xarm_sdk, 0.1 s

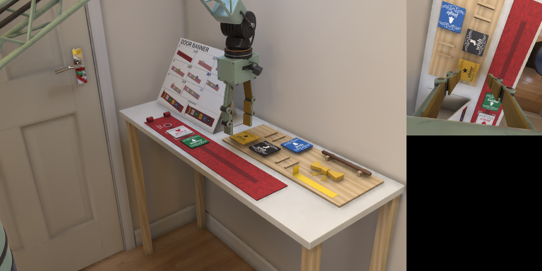R 947 306 81, -1 0 -100, -99 -16 1, 86. Base. Camera 103 -730 699, 50 74 -44, 82 -57 -4
arm.set_servo_cartesian([946.5, 306.4, 81.2, 179.3, 0.1, -81.1])
arm.set_gripper_position(416)
base.move(0.0, 0.0, 0.0)

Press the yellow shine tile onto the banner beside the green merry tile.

arm.set_servo_cartesian([969.9, 306.6, 72.5, 180.3, 0.0, -89.1])
base.move(-0.1, 0.1, 0.0)
